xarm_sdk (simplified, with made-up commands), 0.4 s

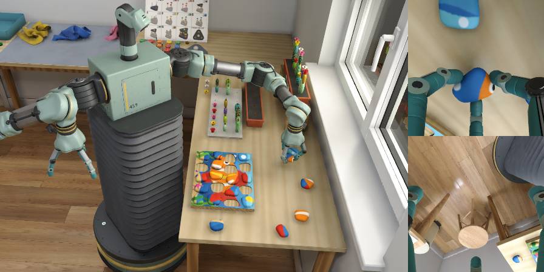R 279 -358 262, 0 0 -100, 17 99 0, 142, tips 0 -82 147, 71 41 147, -71 41 147. L 522 456 55, 1 1 -100, 72 69 1, 41, tips 0 28 145, 25 -13 146, -25 -14 146. Base. Camera 1298 -611 1181, -61 48 -63, 60 80 2
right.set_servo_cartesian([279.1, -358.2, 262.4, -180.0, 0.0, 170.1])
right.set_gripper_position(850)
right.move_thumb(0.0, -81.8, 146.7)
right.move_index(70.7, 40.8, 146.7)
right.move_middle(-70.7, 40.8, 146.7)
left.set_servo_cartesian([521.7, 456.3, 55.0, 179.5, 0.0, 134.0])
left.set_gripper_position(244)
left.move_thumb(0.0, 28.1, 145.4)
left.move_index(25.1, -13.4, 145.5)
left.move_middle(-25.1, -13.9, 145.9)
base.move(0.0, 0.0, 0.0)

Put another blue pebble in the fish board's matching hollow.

right.set_servo_cartesian([278.9, -358.2, 262.4, -180.0, 0.0, 170.1])
left.set_servo_cartesian([439.7, 364.1, 69.1, 180.2, 0.0, 91.2])
left.set_gripper_position(157)
left.move_thumb(0.0, 19.6, 142.6)
left.move_index(12.9, -7.5, 141.0)
left.move_middle(-13.3, -7.6, 140.9)
